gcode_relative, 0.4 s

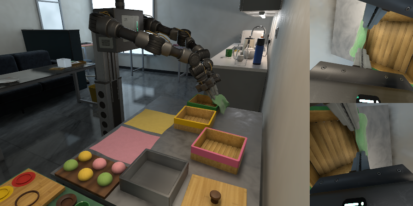R 744 -44 109, 53 11 -84, 85 -6 53, 3. L 749 37 110, 47 -38 -80, -85 5 -53, 2. Base. Camera 951 -1242 548, -42 82 -38, 89 45 -1

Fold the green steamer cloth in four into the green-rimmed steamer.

T1 G91 G1 X-26.2 Y1.3 Z-16.6 A0.2 B6.6 C0.0 S4.3
T2 G91 G1 X-25.9 Y1.0 Z-17.1 A0.0 B6.3 C-0.4 S4.0
